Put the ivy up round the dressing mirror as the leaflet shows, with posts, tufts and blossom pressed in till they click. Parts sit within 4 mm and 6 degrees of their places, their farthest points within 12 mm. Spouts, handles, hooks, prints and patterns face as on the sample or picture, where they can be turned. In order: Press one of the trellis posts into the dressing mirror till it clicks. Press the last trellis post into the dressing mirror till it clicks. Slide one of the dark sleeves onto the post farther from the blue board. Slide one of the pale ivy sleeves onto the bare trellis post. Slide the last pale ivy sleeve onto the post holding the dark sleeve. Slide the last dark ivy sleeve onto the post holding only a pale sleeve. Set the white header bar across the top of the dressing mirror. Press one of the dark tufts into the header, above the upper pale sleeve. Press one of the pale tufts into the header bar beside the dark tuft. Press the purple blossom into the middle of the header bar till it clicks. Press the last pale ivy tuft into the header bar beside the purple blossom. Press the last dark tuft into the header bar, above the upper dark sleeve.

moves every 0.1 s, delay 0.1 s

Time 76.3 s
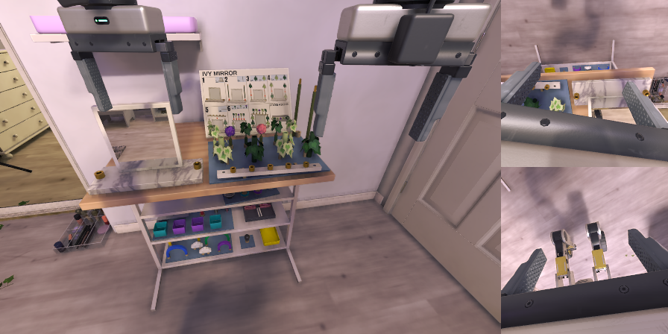C534 R536527311500600500599500489110e592485268 L456526332500600500401500511110e408485280 E506534

hold
B500500498
B500500493
B500500486
B500500479
B500500472
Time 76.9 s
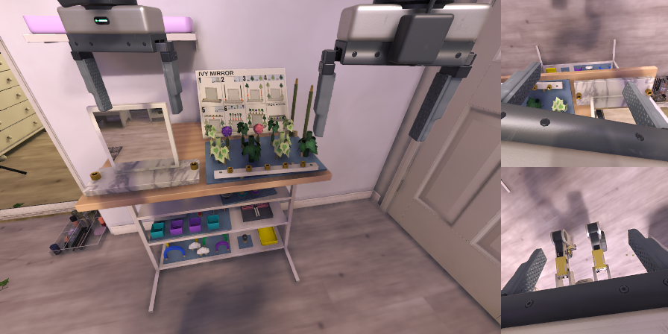C534 R536527311500600500599500489110e592485268 L456526332500600500401500511110e408485280 E506534

R501500500 L501500500 B500500465
B500500459
B500500453
B500500447
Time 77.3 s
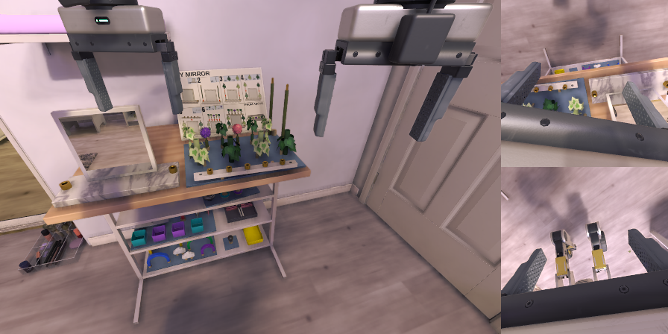C534 R537527311500600500599500489110e593485267 L456526332500600500401500511110e408485280 E506534

B500500442
B500500437
L501500500 B500500432
B500500428
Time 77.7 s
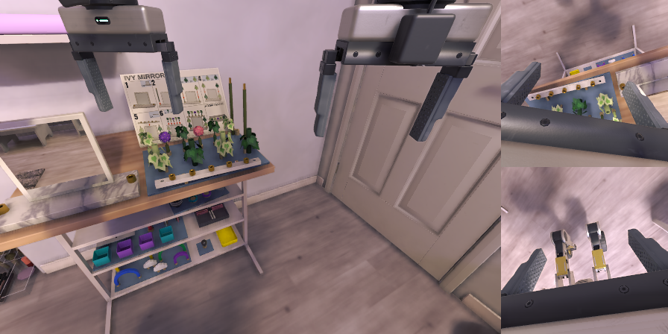C534 R537527311500600500599500489110e593485267 L456526332500600500401500511110e408485280 E506534

R501500499 B500500425
B500500422
B500500420
B500500418
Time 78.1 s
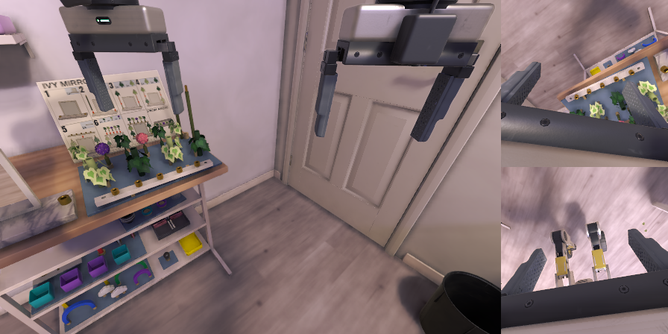C534 R537527311500600500599500489110e593486267 L456526332500600500401500511110e408485280 E506534

B500500416
B500500416
B500500416
B500500417
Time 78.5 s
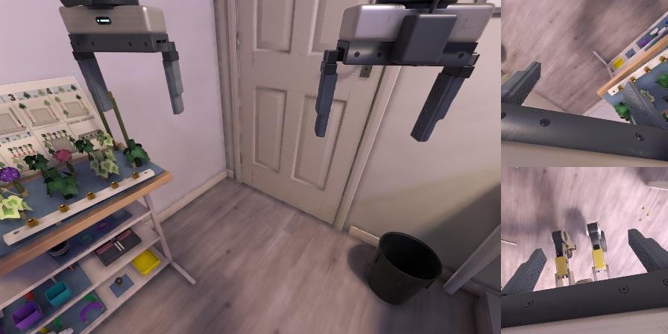C534 R537527311500600500599500489110e593486267 L456526332500600500401500511110e408485280 E506534

B500500418
B500500420
B500500422
B500500425
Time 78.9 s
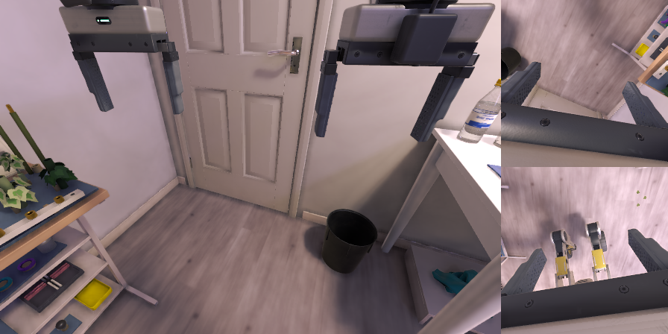C534 R537527311500600500599500489110e593486267 L456526332500600500401500511110e408485280 E506534

B500500428
B500500432
B500500437
B500500442
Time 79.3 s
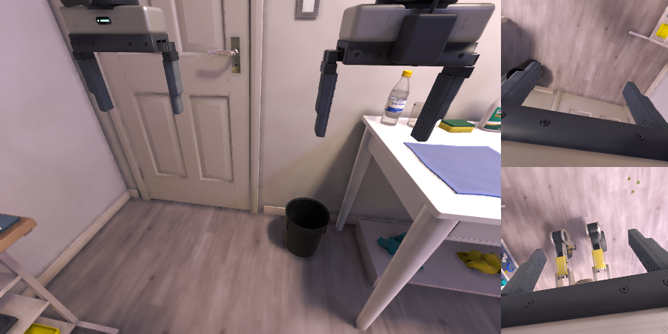C534 R537527311500600500599500489110e593486267 L456526332500600500401500511110e408485280 E506534

R499500500 B500500447
L499500500 B500500453
B500500459
B500500465
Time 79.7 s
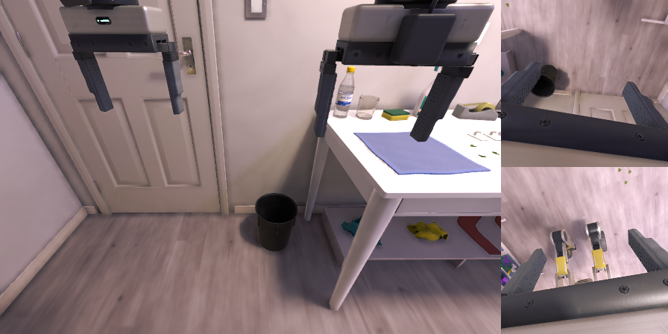C534 R537528311500600500599500489110e593486267 L456526332500600500401500511110e408485280 E506534

R500500501 B500500472
B500500479
R499500500 L499500500 B500500486
R499500500 B500500493
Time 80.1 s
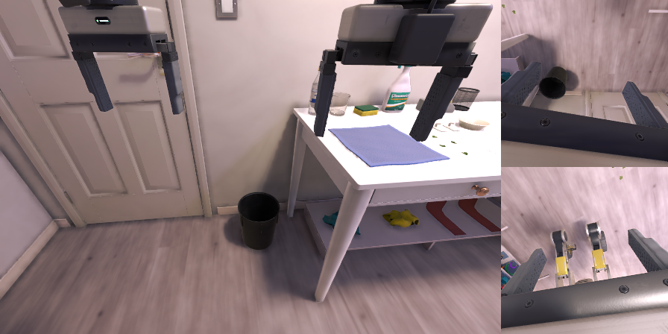C534 R537528311500600500599500489110e593486267 L456526332500600500401500511110e408485280 E506534

B501500500
B502500506
B504500512
B507500518
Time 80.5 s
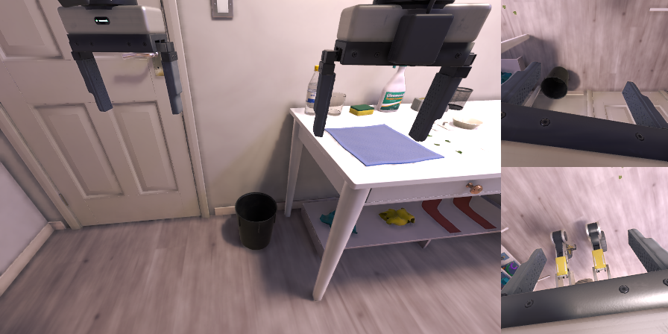C534 R536528311500600500599500489110e592485268 L456526332500600500401500511110e408485280 E506534

B509500524
L499500500 B512500530
R499500500 B514501536
B516501541
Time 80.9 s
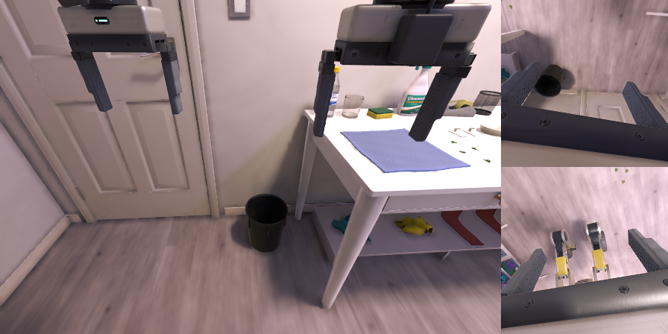C534 R536527311500600500599500489110e592486268 L456526332500600500401500511110e408485280 E506534

B517501546
B519501551
B521501556
L499501500 B523501560
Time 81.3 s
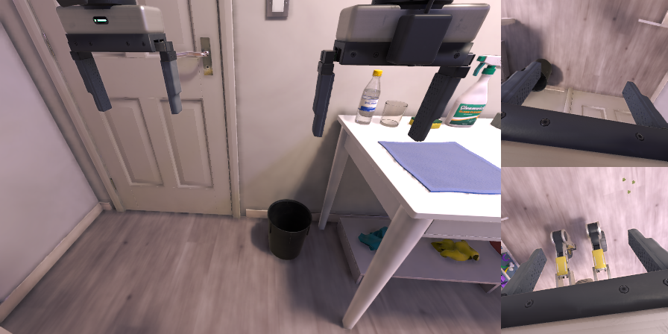C534 R536528311500600500599500489110e592485268 L455526332500600500401500511110e408485280 E506534

B524501564
B525502568
B527502572
B529502575
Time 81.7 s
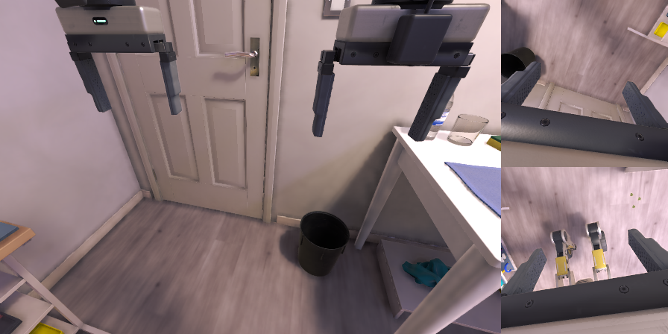C534 R536528311500600500599500489110e592485268 L455526332500600500401500511110e407485280 E506534

B529502577
B530502580
R499499500 B531502582
B532502583
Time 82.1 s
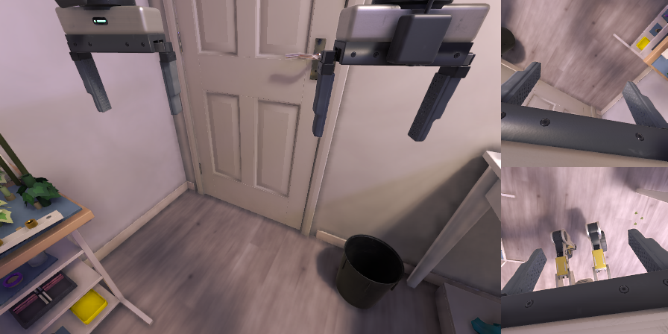C534 R536528311500600500599500489110e592485268 L455526332500600500401500511110e407485280 E506534

L499500500 B532503584
B532503585
B532503586
B532502586
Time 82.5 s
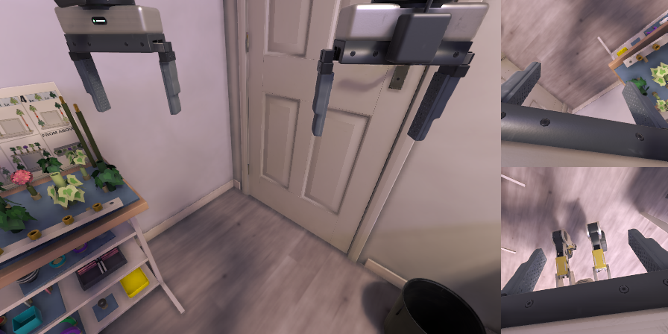C534 R536527311500600500599500489110e592485268 L455526332500600500401500511110e407485279 E506534

B532502585
B531502583
B531503582
B530503580
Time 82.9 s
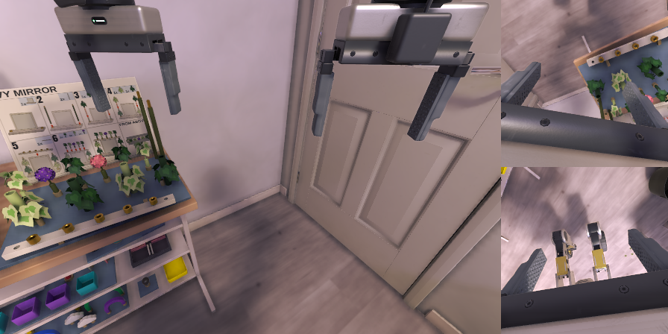C534 R536527311500600500599500489110e592485268 L455526332500600500401500511110e407485279 E506534

B530502578
B528502575
B527502572
L500500500 B526502569
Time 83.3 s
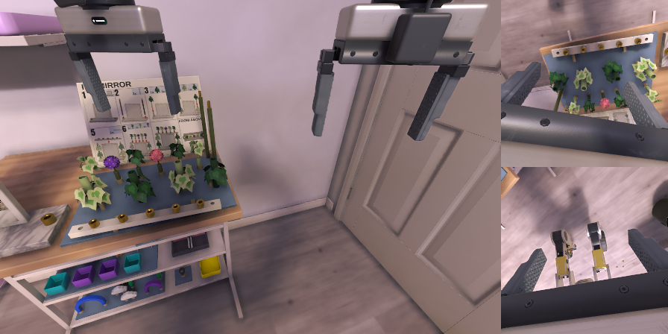C534 R536527311500600500599500489110e592485268 L455526332500600500401500511110e407485279 E506534

B525501566
L501500500 B523501561
B521501556
B519501552
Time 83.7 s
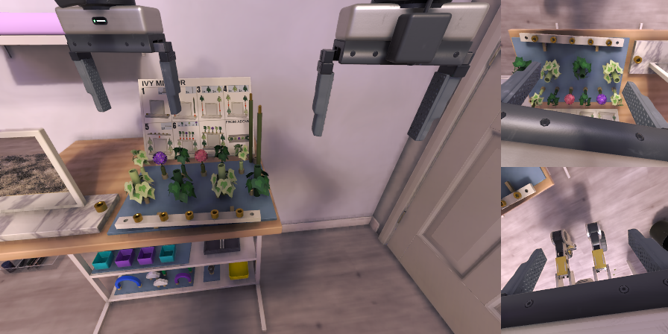C534 R536527311500600500599500489110e592485268 L455526332500600500401500511110e407485279 E506534

B518501547
B516500542
R501500500 B514500536
B512500531
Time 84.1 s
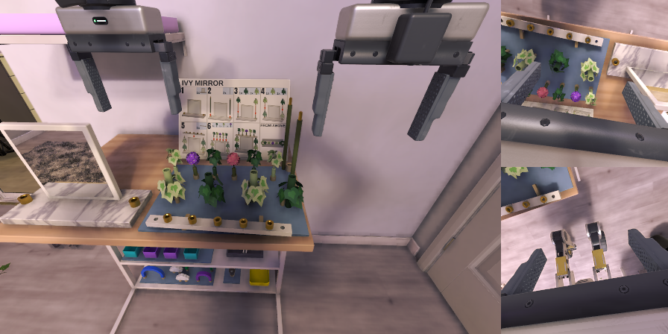C534 R536527311500600500599500489110e592485268 L455526332500600500401500511110e408485279 E506534

L501500500 B509501525
B507500519
R500500499 B505500513
L501499500 B503500508
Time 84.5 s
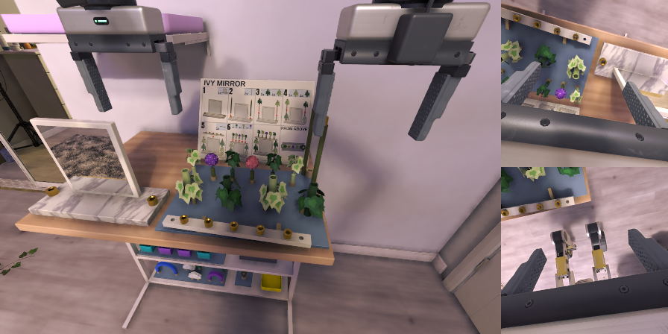C534 R536527311500600500599500489110e592485268 L456526332500600500401500511110e408485280 E506534

hold
hold
R501500500
hold
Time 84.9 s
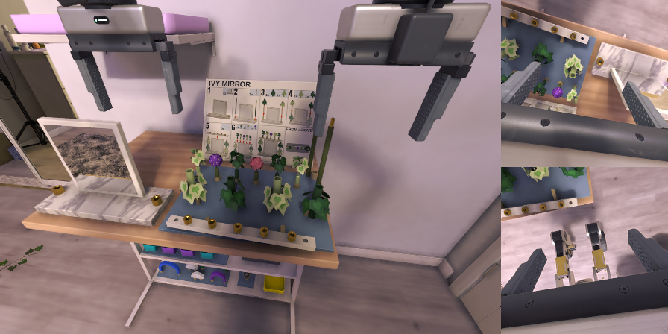C534 R536527311500600500599500489110e592485268 L456526332500600500401500511110e408485280 E506534

hold
hold
R500497500e500497500 L500497500e500497500
R500490500e500490500 L500490500e500490500
R500483500e500483500 L500483500e500483500
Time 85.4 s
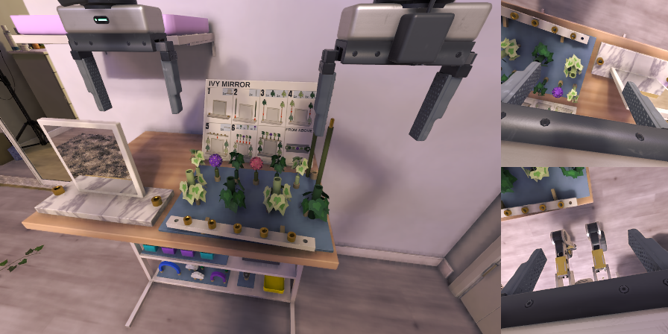C534 R536527311500600500599500489110e592486268 L456526332500600500401500511110e408485280 E506534

R500478500e499479500 L500478500e500479500
R500473500e499477500 L500473500e502478500
R500475500e499478500 L500475500e501478500
R500478500e500479500 L500478500e500479500
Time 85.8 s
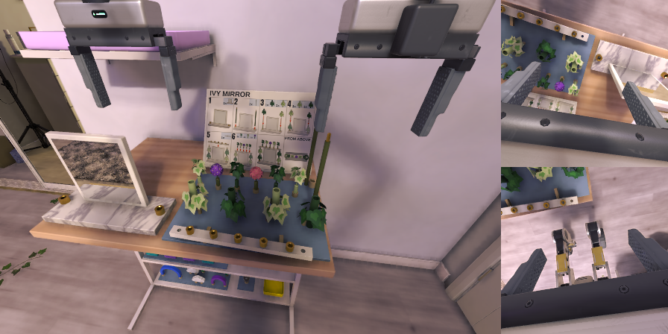C534 R536525311500600500599500489110e592486267 L456524332500600500401500511110e408486280 E506534

R500480500e500479500 L500480500e500479500
R500479500e500479500 L500479500e500479500
R500480500e500479500 L500480500e500479500
R500480500e500479500 L500480500e500479500
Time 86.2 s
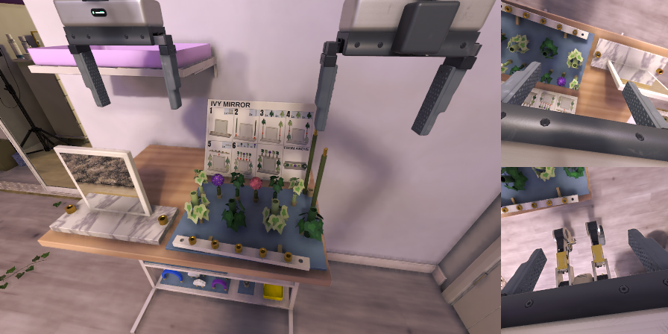C534 R536525311500600500599500489110e592486267 L456524332500600500401500511110e408486280 E506534

R500480500e500480500 L500480500e500479500
R500481500e500480500 L500480500e500480500
R500485500e501481500 L500484500e499481500
R500491500e502486501 L500491500e498486501
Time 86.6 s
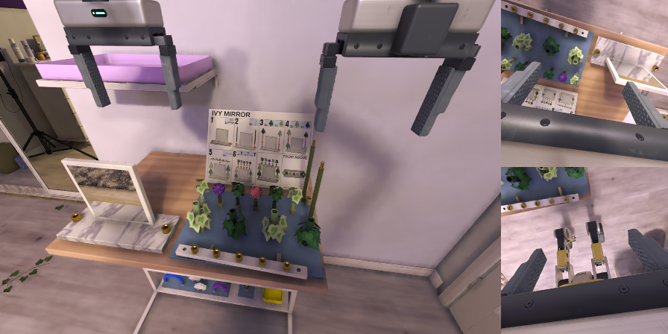C534 R536526311500600500599500489110e592486267 L456525332500600500401500511110e408486280 E506534

R500497500
hold
hold
hold
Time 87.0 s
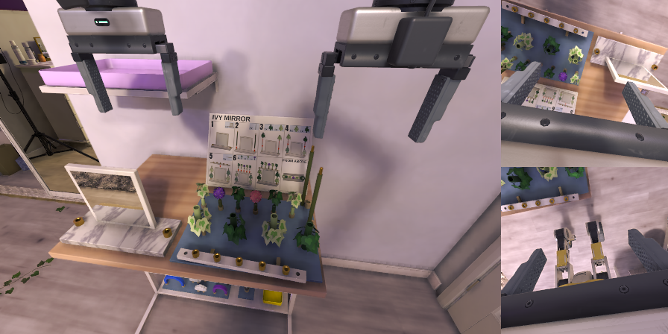C534 R536528311500600500599500489110e592486268 L456527332500600500401500511110e408485280 E506534

hold
E507501
E526502
E549504
E560505
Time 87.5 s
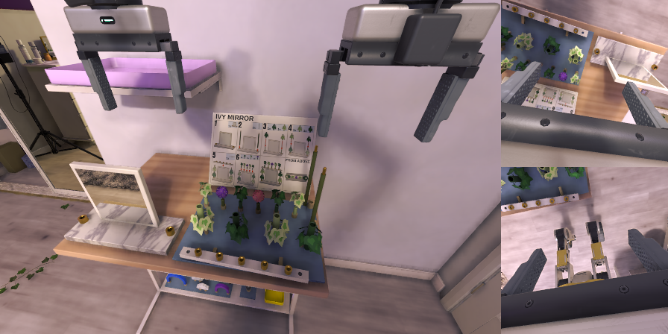C534 R539528310500600500599500486110e594486265 L459526333500600500401500514110e409485283 E508534

E549504
hold
hold
hold
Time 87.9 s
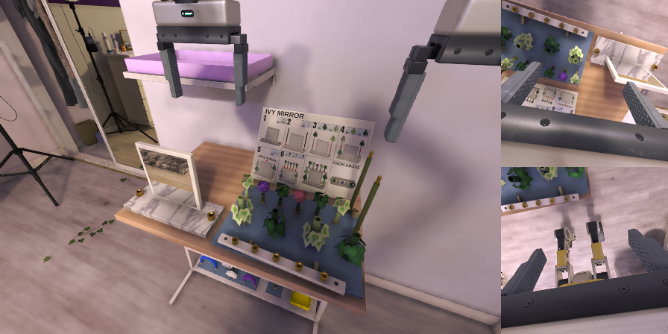C535 R556527300500600500594500466110e599485244 L482526340500600500406500535110e423485301 E520535

hold
hold
hold
R514500495
R528500489
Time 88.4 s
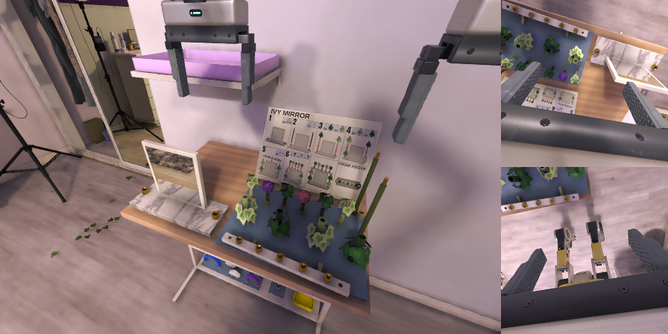C535 R557527299500600500593500464110e600485243 L484526340500600500407500536110e424485302 E521535

R538500485
R543499483e522511473
R546500482e521512471
R548500482e520515472
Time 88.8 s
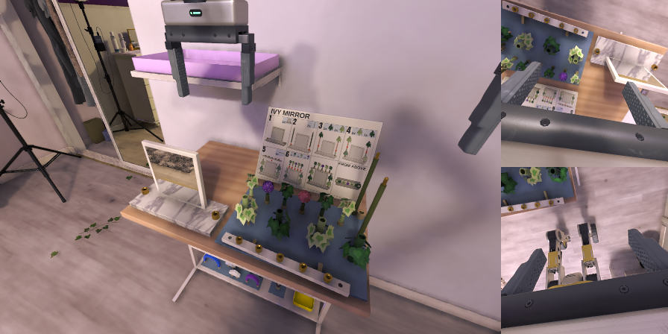C535 R574527292500600500593500464110e608490234 L484526340500600500407500536110e424485302 E521535

R547500482e517516474
R544500483e514515476
R539500485e511513480
R532500487
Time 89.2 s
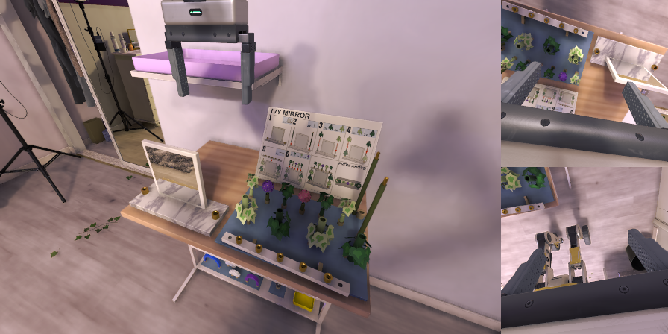C535 R594527285500600500593500464110e616496222 L484526340500600500407500536110e424485302 E521535

R519500493
hold
R500500500
hold
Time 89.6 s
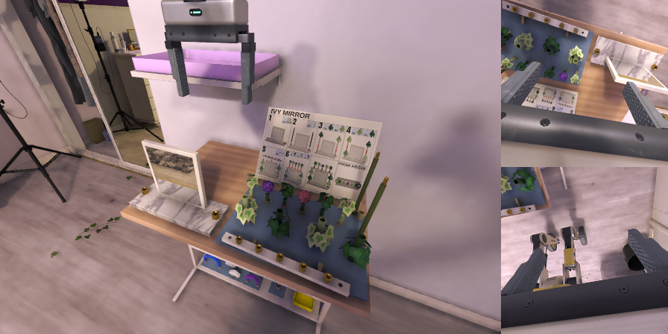C535 R601527282500600500593500464110e618499218 L484526340500600500407500536110e424485302 E521535

hold
L501501501500501501500
L501505503502505503500
L503511507503510507500
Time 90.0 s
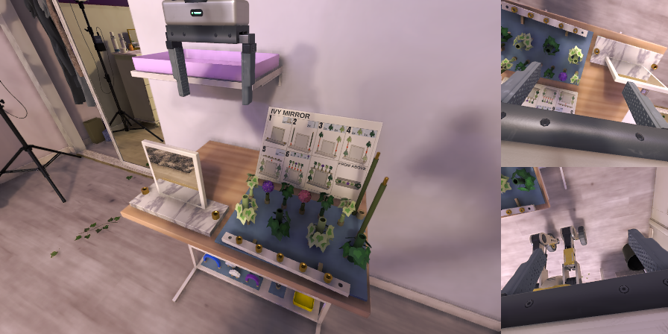C535 R601527282500600500593500464110e618499218 L484526340499600500407499537110e425485302 E521535

L504517510505515511500
L506522512506521514500e519505512
L509525514506526517500e524509515
L513528516506531520500e530511517
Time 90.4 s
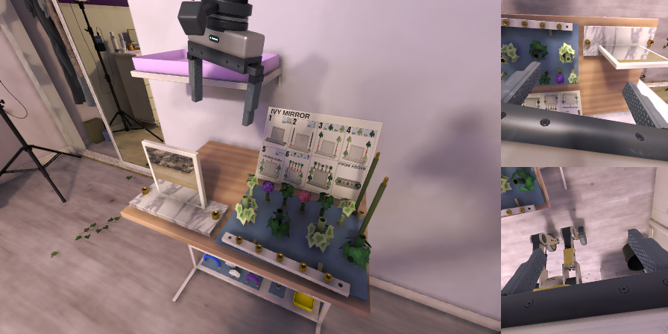C535 R601527282500600500593500464110e618499218 L486534345483598510422480559110e430486305 E521535

L518530517506536523500e534514517
L524532516505541525500e536518517
L531533513504544526500e539523516
L539533509504546527500e540527515
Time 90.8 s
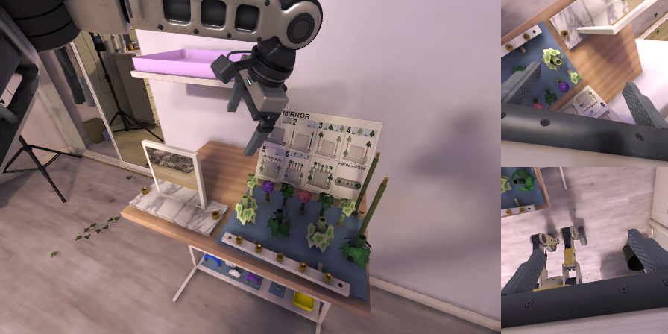C535 R601527282500600500593500464110e618499218 L495548352462586534477456587110e445492312 E521535

L546533504503548527500e541530512
L553533497503548527500e541533509
L558532489503548526500e540537506
L561529480504546525500e537539503
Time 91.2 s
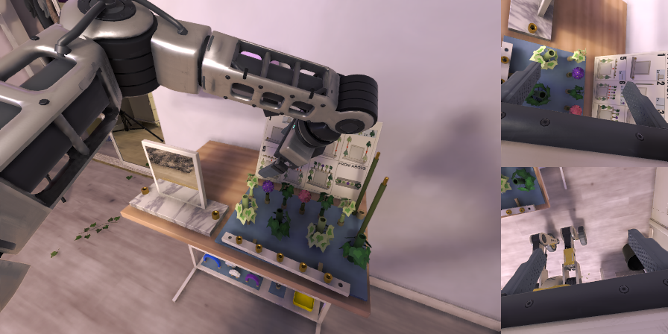C535 R601527282500600500593500464110e618499218 L516562352466568565556459572110e463505318 E521535

L561526471505544522500e535538499
L560523464506541519500e533536495
R500500500 L556518460507537516500e528534493
L550513459507533513500e525532491
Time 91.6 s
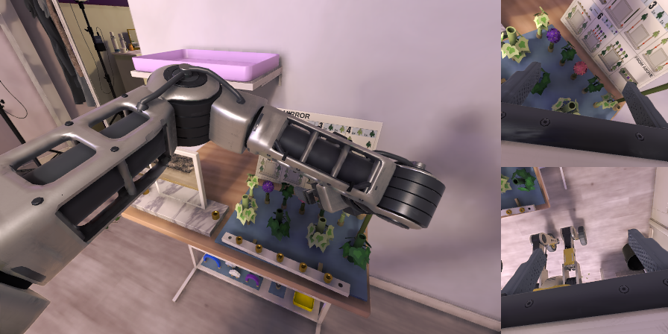C535 R601527282500600500593500464110e618499218 L545574336498554584598484513110e482525316 E521535

L543508459507528510500e521530491
L535504462506524508500e517525490
L528501467506519506500e512519492
L520500475505514503500e511515492
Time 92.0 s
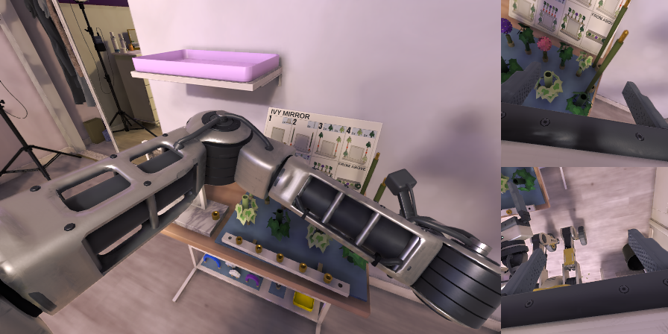C535 R601527282500600500593500464110e618499218 L560577321520548585598497479110e488534313 E521535

L513500483503509502500e505510496
L506500492
L502500497500501500500
hold
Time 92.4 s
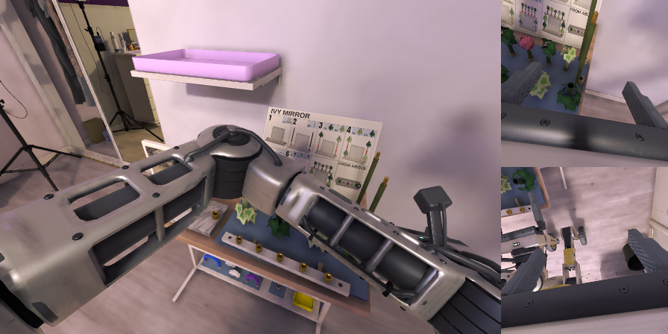C535 R601527282500600500593500464110e618499218 L564576315529546584595500468110e492538311 E521535

hold
L503505509500500500460
L506510518500500500460
L508514526500500500460
L510516530500500500462
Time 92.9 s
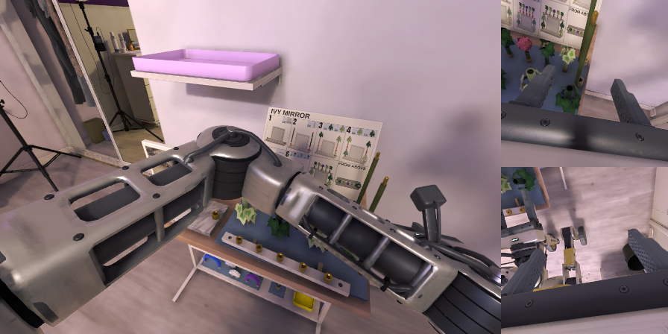C535 R601527282500600500593500464110e618499218 L566578319529546584595500468070e491539311 E521535

L512519534
L512520536
L511517532
L509514525
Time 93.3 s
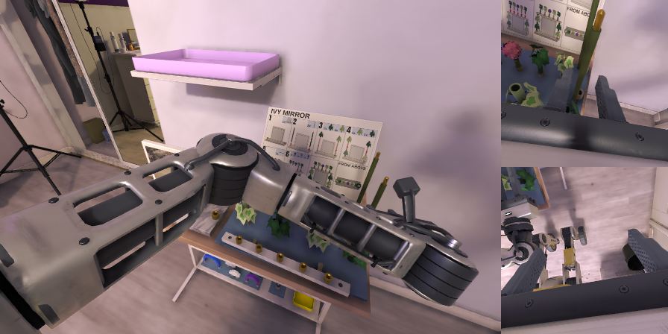C535 R601527282500600500593500464110e618499218 L571586333528546584595500468032e490543311 E521535

L507510518
L504507513
L502504507
hold
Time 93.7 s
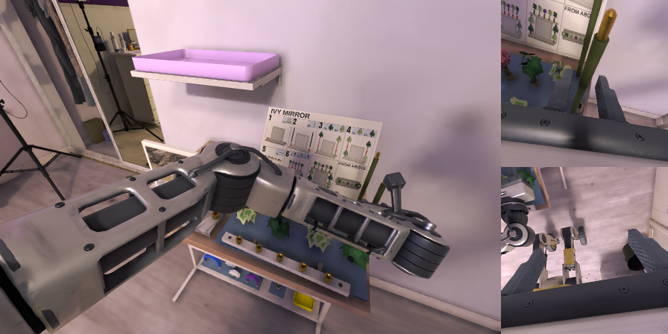C535 R601527282500600500593500464110e618499218 L574591342528546584595500468032e491545310 E521535

hold
hold
L500500500500500500475
hold
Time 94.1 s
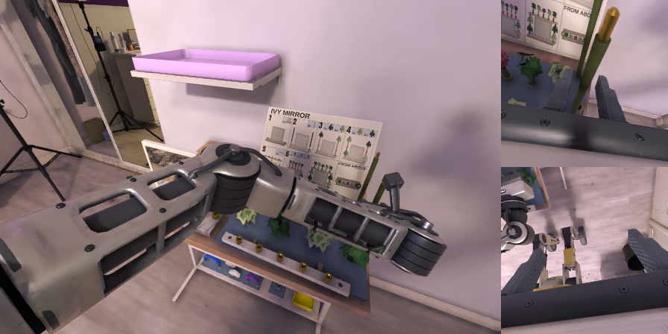C535 R601527282500600500593500464110e618499218 L574591342529546584595500468031e491545310 E521535

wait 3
L500500500500500500496
hold
hold
L500492500
L500484500
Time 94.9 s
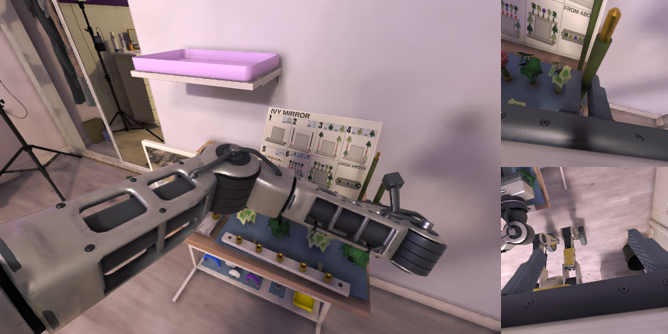C535 R601527282500600500593500464110e618499218 L574591342529546584595500468010e491545310 E521535

L497479501
L494478503
L486476507500499500500
L477475511500498500500
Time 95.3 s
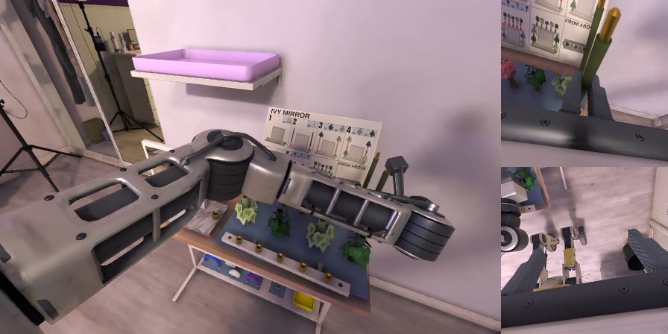C535 R601527282500600500593500464110e618499218 L572582343529546584595500468010e489541312 E521535

L467474516500498500500
L460473518500498500500
L455475518500498500500e458480516
L452479516501497500500
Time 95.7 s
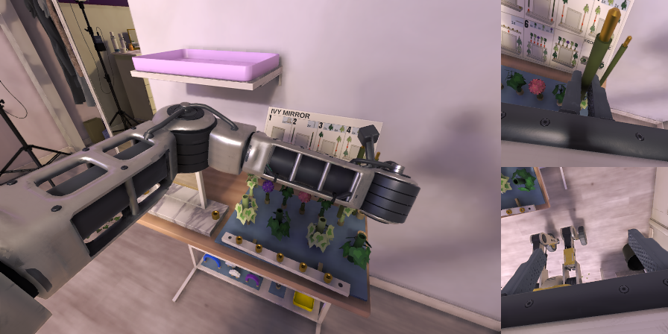C535 R601527282500600500593500464110e618499218 L557570350527546585595500470010e476534320 E521535

L450484514500497500500
L449487513500497500500
L447488513500497500500
L447491511500497500500
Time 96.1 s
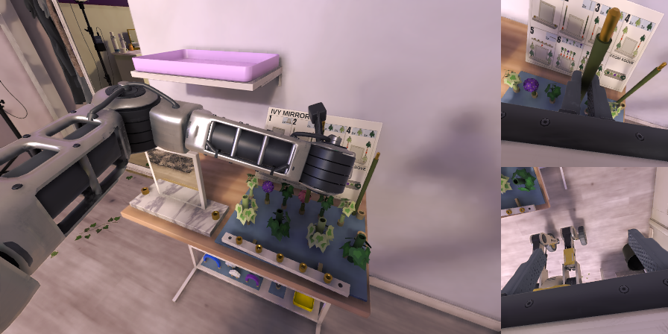C535 R601527282500600500593500464110e618499218 L535564356523545586597500474010e455528324 E521535

L447493510
L446495510500498500500
L446497509500497500500
L446498507500497501500e448496483
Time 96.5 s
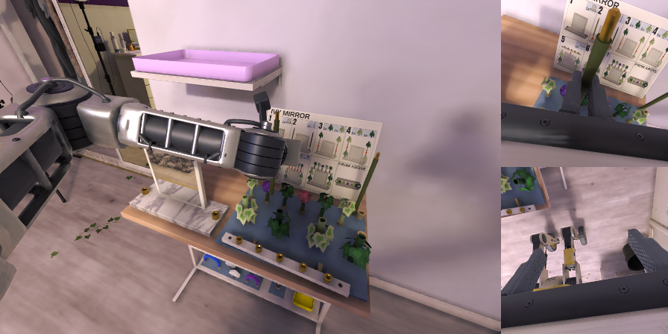C535 R601527282500600500593500464110e618499218 L511561360521545587597499477010e432527323 E521535

L446499506500497501500
L445501506500497500500
L445503505500498500500
L445505503500498500500
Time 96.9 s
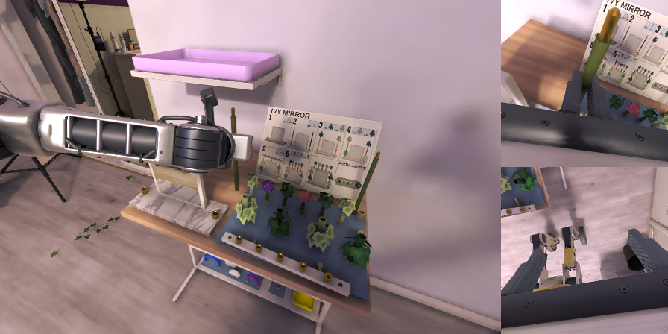C535 R601527282500600500593500464110e618499218 L488560363517545588598500481010e409526313 E521535

L446507502500497500500
L446508501500497500500
L446509501500497500500
L445510501500497500500
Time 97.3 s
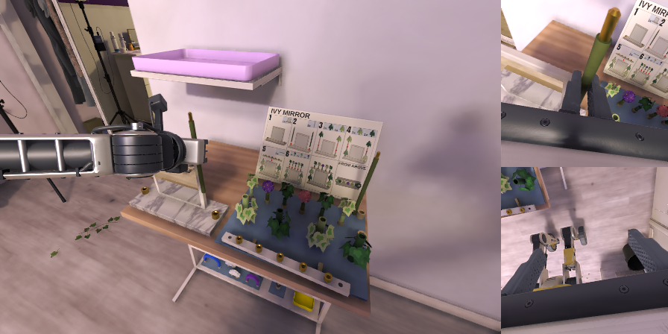C535 R601527282500600500593500464110e618499218 L464563363514545588599500484010e390531296 E521535

L446511503
L446511506500498500500
L447511509500497500500
L449512513500497500500
